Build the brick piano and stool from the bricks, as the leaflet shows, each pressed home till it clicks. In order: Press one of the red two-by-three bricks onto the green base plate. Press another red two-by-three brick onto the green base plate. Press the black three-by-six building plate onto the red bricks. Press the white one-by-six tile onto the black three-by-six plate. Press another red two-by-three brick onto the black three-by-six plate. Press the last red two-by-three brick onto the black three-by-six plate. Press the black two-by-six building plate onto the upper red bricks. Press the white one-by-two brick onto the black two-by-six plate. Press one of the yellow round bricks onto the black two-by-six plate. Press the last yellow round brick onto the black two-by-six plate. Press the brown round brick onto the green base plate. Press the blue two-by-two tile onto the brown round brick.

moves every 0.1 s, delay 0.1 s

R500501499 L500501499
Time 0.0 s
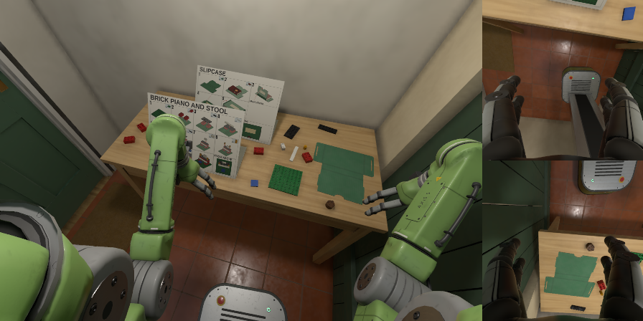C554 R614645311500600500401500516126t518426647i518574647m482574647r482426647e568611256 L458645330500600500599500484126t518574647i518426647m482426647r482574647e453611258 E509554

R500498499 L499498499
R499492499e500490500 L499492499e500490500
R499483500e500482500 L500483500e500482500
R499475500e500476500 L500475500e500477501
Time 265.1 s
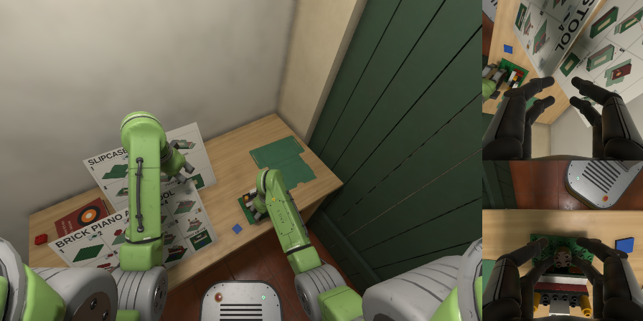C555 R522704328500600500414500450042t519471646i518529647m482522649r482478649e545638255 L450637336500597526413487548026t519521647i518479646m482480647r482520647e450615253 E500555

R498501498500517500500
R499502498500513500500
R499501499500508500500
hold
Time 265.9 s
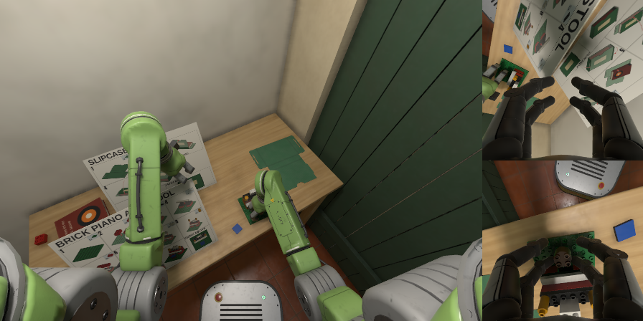C555 R521704328500600500404500471042t519471646i518529647m482522649r482478649e545638255 L450637336500597526413487548026t519521647i518479646m482480647r482520647e450615253 E500555

R500502500
R500504500
R500504500500499500500
R500504500
hold
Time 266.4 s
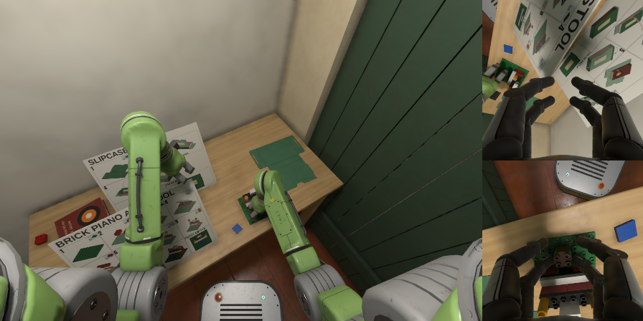C555 R521705328500600500404500470042t519471646i518529647m482521649r482478649e545638255 L450637336500597526413487548026t519521647i518479646m482480647r482520647e450615253 E500555

R500501499
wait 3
Rm500498500r500503500
Rm500499500r500501500
Rt500499500i500501500m500501500r500499500
Rt500498500i500502500m500502500r500498500
hold
Rt500499500i500501500
Rt500502500i500498500m500502499r500498499
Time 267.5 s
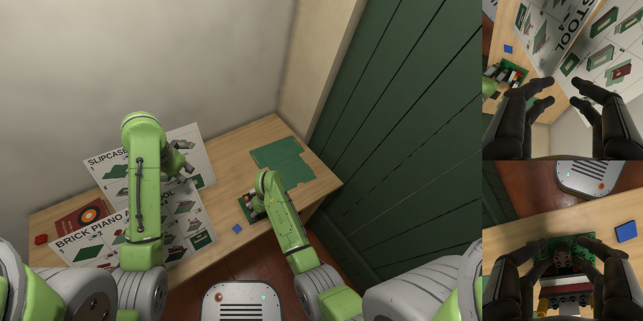C555 R521705328500600500405500470046t519469646i518531647m482524649r482476650e545638255 L450637336500597526413487548026t519521647i518479646m482480647r482520647e450615253 E500555

Rt500503500i500497500m500505498r500495498
Rt500503500m500505498r500495497
Rr500497498
Rm500501499r500499499
hold
R500497499
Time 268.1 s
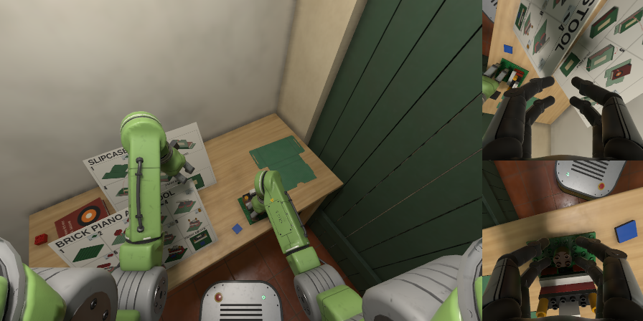C555 R521705328500600500405500470040t519472646i518528647m482528647r482472647e545638255 L450637336500597526413487548026t519521647i518479646m482480647r482520647e450615253 E500555

R500491499r500501500
R500488500
R501491500
R501495500
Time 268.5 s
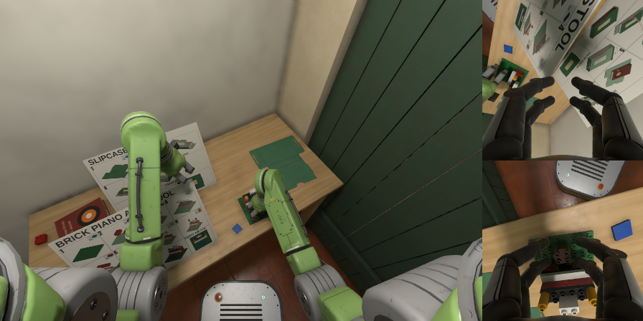C555 R521702328500600500405500470040t519472646i518528647m482527647r482472647e545638255 L450637336500597526413487548026t519521647i518479646m482480647r482520647e450615253 E500555

hold
hold
hold
R500501499t500504500i500495500m500495500r500506500
R500502498
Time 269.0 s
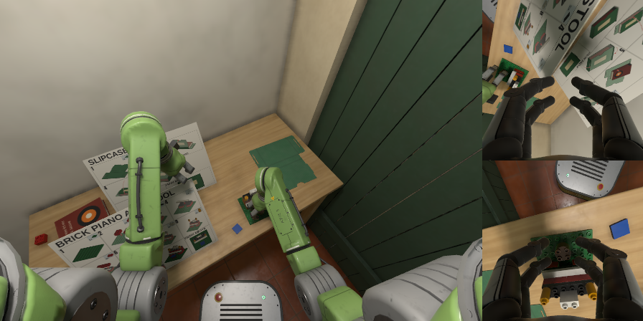C555 R521701328500600500405500470040t519472646i518528647m482527647r482473647e545638255 L450637336500597526413487548026t519521647i518479646m482480647r482520647e450615253 E500555

Rt500504500i500495500m500495500r500506500
R500502499t500504500i500495500m500495500r500506500
R500502499t500504500i500495500m500495500r500506500
Rt500504500i500495500m500495500r500506500
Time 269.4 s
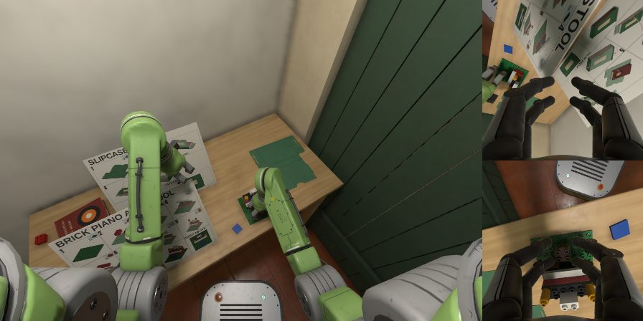C555 R521701328500600500405500470029t519477646i518523647m482522647r482479647e545638255 L450637336500597526413487548026t519521647i518479646m482480647r482520647e450615253 E500555

Rt500504500i500495500m500495500r500506500
R500502498t500504500i500495500m500495500r500506500
Rt500504500i500495500m500495500r500506500
Rt500504500i500495500m500495500
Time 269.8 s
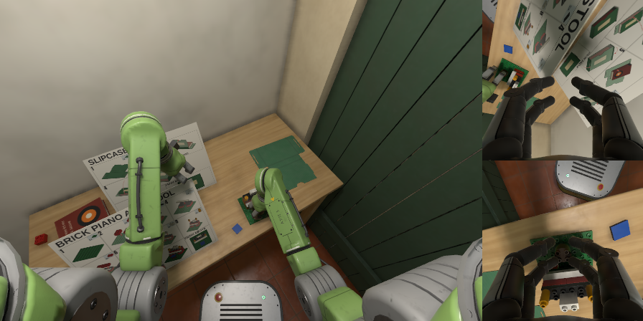C555 R521701327500600500405500470019t519482646i518517647m482516647r482486647e545638254 L450637336500597526413487548026t519521647i518479646m482480647r482520647e450615253 E500555

R501502499t500504500i500495500m500495500r500501499
R501503499t500504500i500496500m500500499
R501507498t500504500i500497500m500500499
R501512499t500502499i500496498m500493498r500507498 L500501500
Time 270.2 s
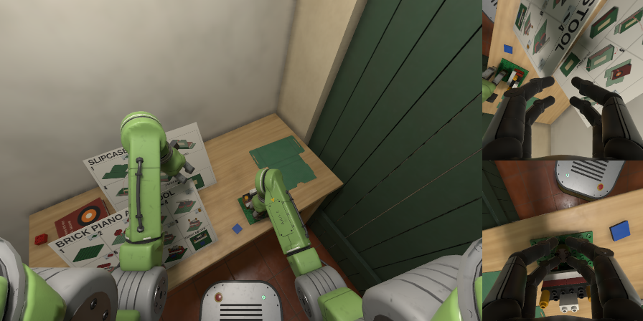C555 R521702327500600500405500470008t519487646i518511647m482514647r482488647e546638254 L450637336500597526413487548026t519521647i518479646m482480647r482520647e450615253 E500555

R500514498t500503498i500492497m500489497r500511497
R500513498i500493497
Rt500503499i500494498m500487496r500513496
R501509499t500503499i500495497m500486495r500514495
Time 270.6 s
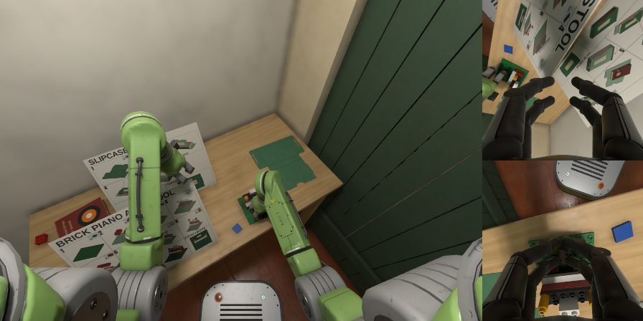C555 R521704328500600501405500470000t519490645i518505645m482515647r482487647e545639255 L450637336500597526413487548026t519521647i518479646m482480647r482520647e450615254 E500555

R501503499t500504498i500495497m500484494r500516494
R501497499t500498501i500502501m500492498r500508498
R501496499t500498501i500503501
hold
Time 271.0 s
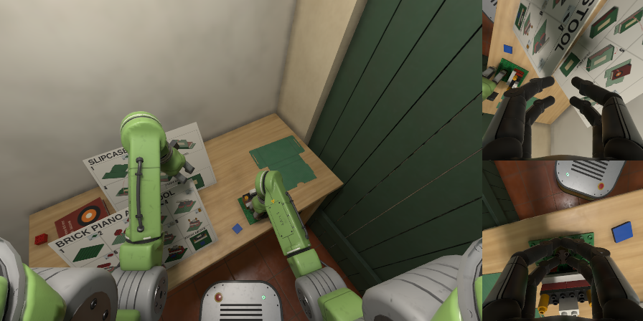C555 R522703327500600500405500470000t519491645i518504644m482514647r482487647e546638253 L450637336500597526413487548026t519521647i518479646m482480647r482520647e450615253 E500555

R500499499t500506497i500491496m500482493r500518492
Rt500510495i500487493m500478490r500522489
Ri500486493m500477489r500524488
R500500500
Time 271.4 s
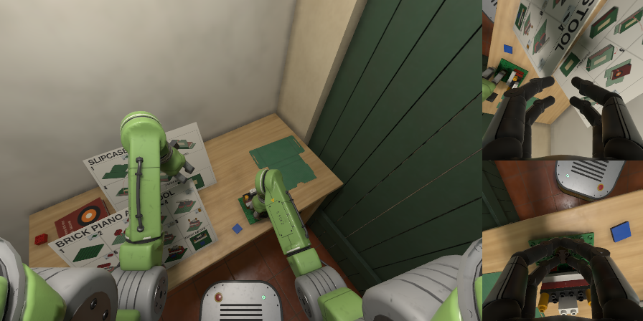C555 R522702327500600500405500470000t519492644i518503644m482514647r482487648e545638254 L450637336500597526413487548026t519521647i518479646m482480647r482520647e450615253 E500555

R500495499t500501498i500497497m500485493r500515492
R500489499t500489501i500514502m500501498r500498497
R500479499t500480502i500525503m500512499r500486499
R500471500i500525504m500515500r500483500
